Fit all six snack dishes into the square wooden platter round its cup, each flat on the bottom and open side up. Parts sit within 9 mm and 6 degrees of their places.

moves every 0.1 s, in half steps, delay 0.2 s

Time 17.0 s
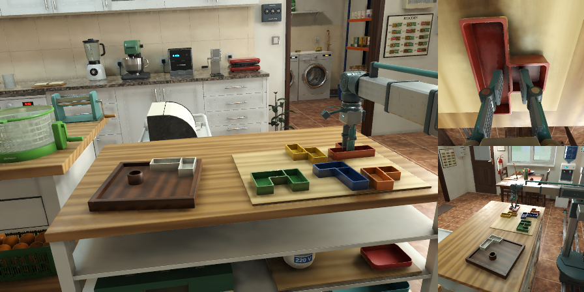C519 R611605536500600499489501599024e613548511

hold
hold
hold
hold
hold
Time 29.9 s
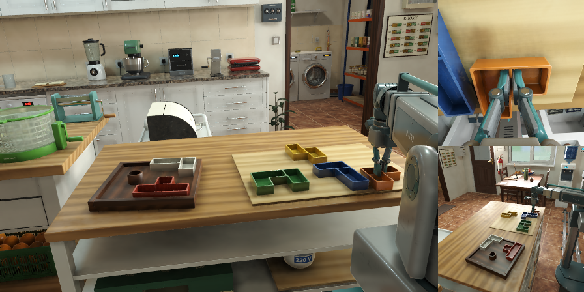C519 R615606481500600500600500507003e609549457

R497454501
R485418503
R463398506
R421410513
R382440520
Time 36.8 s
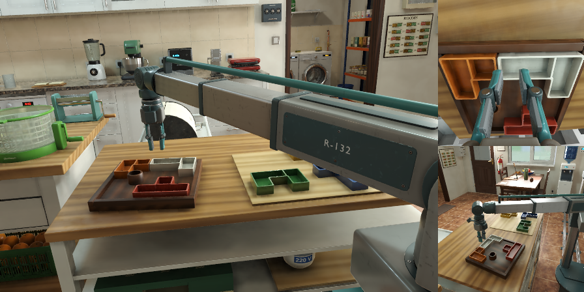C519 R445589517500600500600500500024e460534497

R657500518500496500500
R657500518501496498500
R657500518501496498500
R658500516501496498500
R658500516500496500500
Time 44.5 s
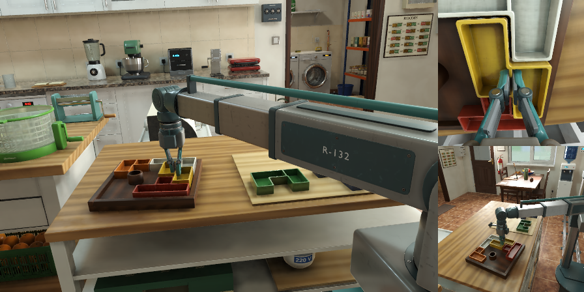C519 R460602488501600500600499498003e476545468

hold
hold
hold
R501500498500502500518
hold
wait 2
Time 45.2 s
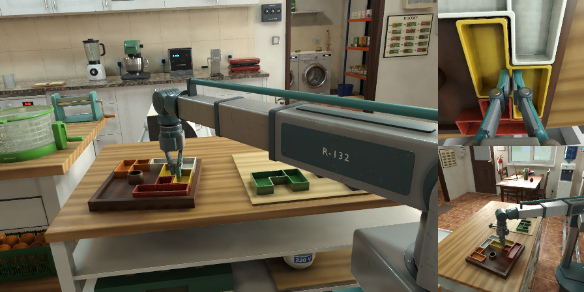C519 R460603488500600501600500498003e476547468

hold
hold
R500490500
R500470500
R513446500500498500500
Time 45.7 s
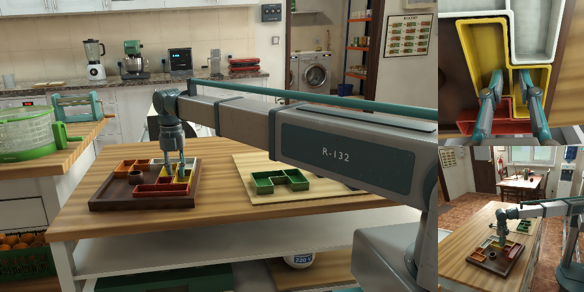C519 R460603488500600501600500497024e476547468

R539424498
R578426497500496500500
R615446494500494500500
R639470493500492500500
R652488493500492500500
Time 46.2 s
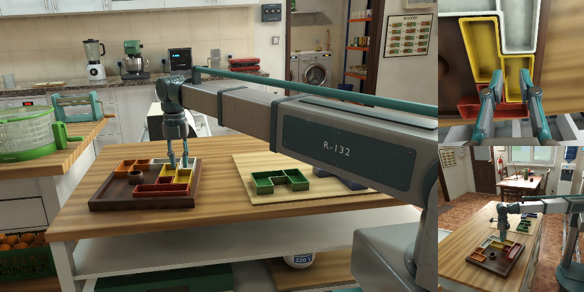C519 R466593488500600501600500499024e481537467

R655494492500494500500
R658498491500494500500
R658500491500492500500
R658500491498492499500
R657502493499492497500
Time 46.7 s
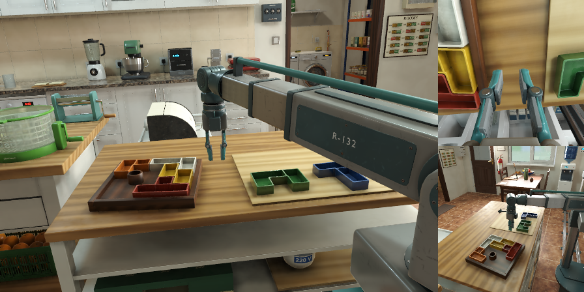C519 R496589486500600501600500504024e509534464

R657502493501494498500
R648506493501494498500
R630510493500494500500
R602514494
R572516496499496497500
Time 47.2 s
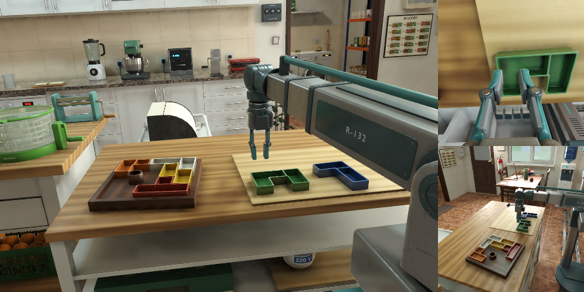C519 R529589485500600501600500509024e537535461

R544512498
R523508499
hold
hold
hold
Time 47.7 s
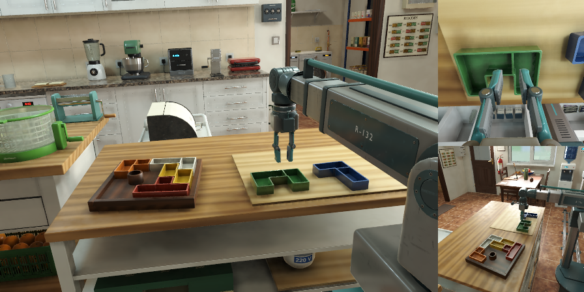C519 R544592484500600500599500512024e549537460

hold
R499516502
R499534502
R499552502
R500560500
R500556500
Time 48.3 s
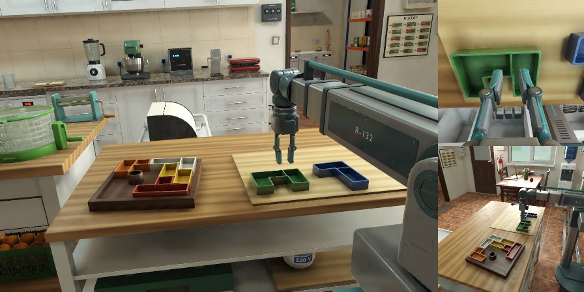C519 R544594484501600500599499512024e549539460

R500546500
R500530500
R500518500502500501476
R500510500
R500506500
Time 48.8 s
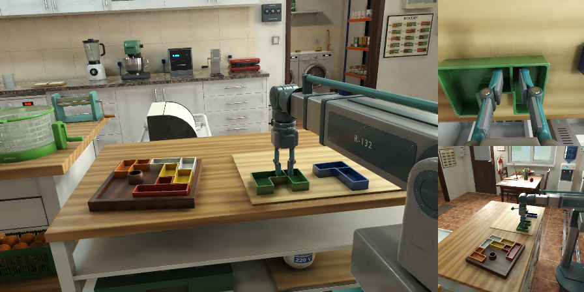C519 R544605484501600500599499512024e549547460

hold
hold
hold
hold
hold
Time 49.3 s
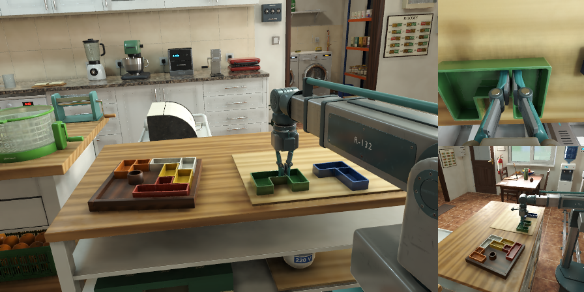C519 R544606484500600501599500512004e550549459

hold
R500478500
R496454500500502500500
R471426499500514500500
R440412498497528501500
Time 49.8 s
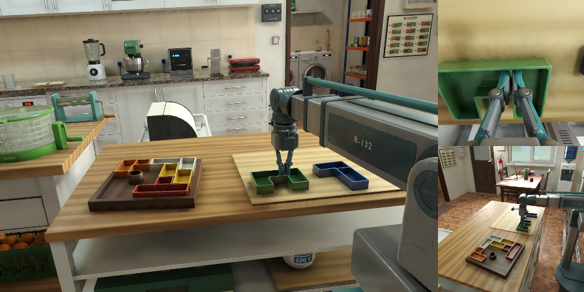C519 R544605484500600501599500511003e550548459

R397426499499548502500
R364452497499564502500
R343478495500574500500
R334490495500578500500
R333496497499580502500
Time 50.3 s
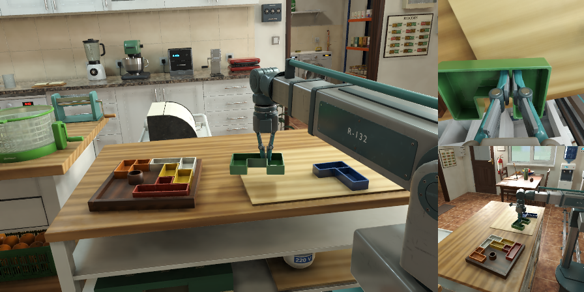C519 R527591484501600501599500483003e538536460

R333498497499580502500
R331500496499580502500
R331500496499580502500
R332498494501580503500
R332498494501580503500
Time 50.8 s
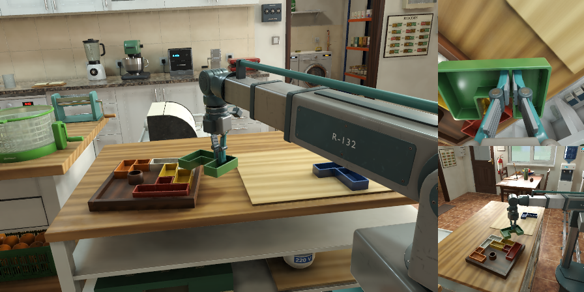C519 R492590483501600500574499433003e507535462

R332498494501580503500
R335502496499580502500
R351506497499572502500
R373510497499562502500
R407510497502546501500
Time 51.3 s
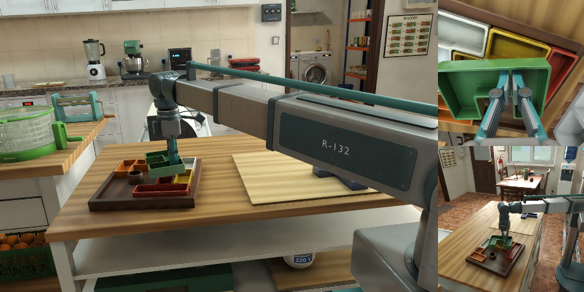C519 R457591482501600500526499403003e476535463

R437510499502530501500
R467506499502516501500
hold
R496500500
hold
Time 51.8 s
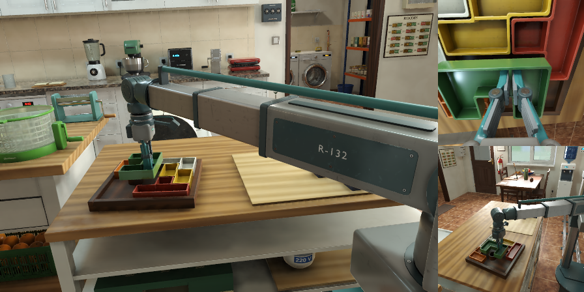C519 R441593482501600500499500400003e458537464

hold
hold
R500506500
R501514498
R501522498
R501526498
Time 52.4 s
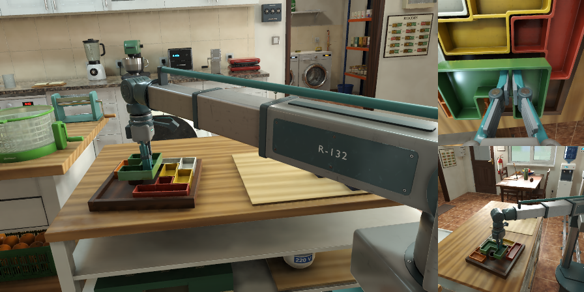C519 R441594482501600500499500400003e458538464

R500530500
R500532500
R500530500
R500526500
R500520500
